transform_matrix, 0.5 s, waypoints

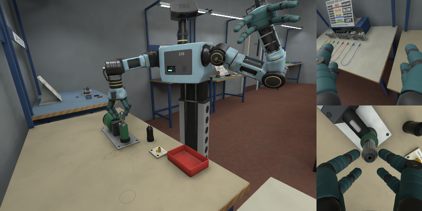R 522 -76 161, -1 0 -100, -53 85 1, 29, tips 18 -22 131, 19 23 131, -19 22 131, -19 -22 131. L 376 455 482, 92 22 -34, 11 -95 -30, 112, tips 19 66 131, 19 -66 131, -19 -66 131, -19 66 131. Base. Camera 948 521 399, -74 -62 -27, -63 78 -6
right matrix: -0.847 -0.531 -0.007 0.522 -0.531 0.847 0.002 -0.076 0.004 0.005 -1.000 0.161; gripper: 0.029; thumb: 0.018 -0.022 0.131; index: 0.019 0.023 0.131; middle: -0.019 0.022 0.131; ring: -0.019 -0.022 0.131
left matrix: 0.387 0.113 0.915 0.376 -0.232 -0.949 0.215 0.455 0.893 -0.295 -0.340 0.482; gripper: 0.112; thumb: 0.019 0.066 0.131; index: 0.019 -0.066 0.131; middle: -0.019 -0.066 0.131; ring: -0.019 0.066 0.131
base: 0.000 0.000 0.000

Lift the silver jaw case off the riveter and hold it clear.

right matrix: -0.755 0.656 -0.006 0.520 0.656 0.755 -0.002 -0.098 0.003 -0.006 -1.000 0.161; index: 0.019 0.022 0.131; middle: -0.019 0.021 0.131
left matrix: 0.385 0.114 0.916 0.375 -0.233 -0.948 0.216 0.456 0.893 -0.297 -0.339 0.482
